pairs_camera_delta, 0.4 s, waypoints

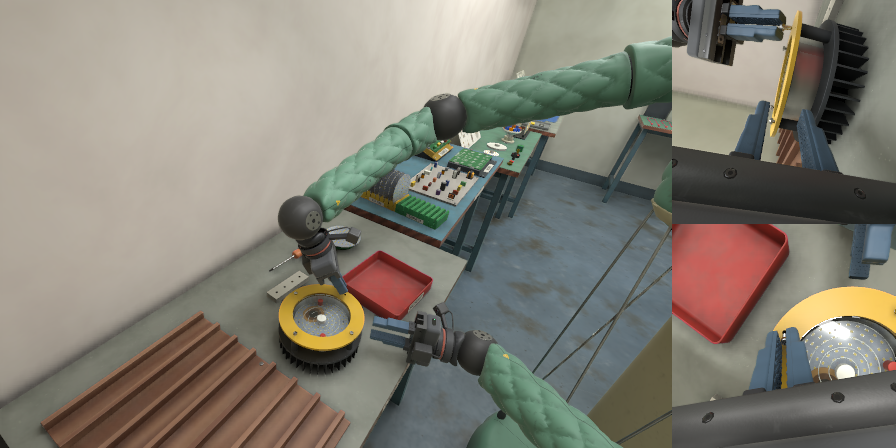R 12 143 804, 40 75 54, 11 54 -83, 7. L 88 223 747, -97 -19 14, -9 84 53, 30. Base. Camera 658, 9 -84 -53

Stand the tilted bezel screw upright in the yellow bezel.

R: position x=+6 y=-3 z=-1 rotation rx=-1.3 ry=-6.6 rz=+10.1 grip=-1 | L: position x=+0 y=+0 z=+0 rotation rx=-0.1 ry=+0.0 rz=+0.0 | base forward=+0 left=+0 turn_left=+0.0
